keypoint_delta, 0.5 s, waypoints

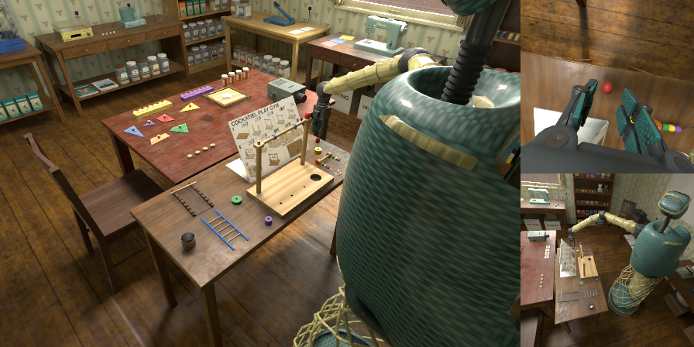R 323 900 1526, -1 100 0, 61 1 -79, 43. Base. Camera 977, 0 62 79, 100 0 0

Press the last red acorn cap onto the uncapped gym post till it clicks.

R500527500499500498499499498 B500500500
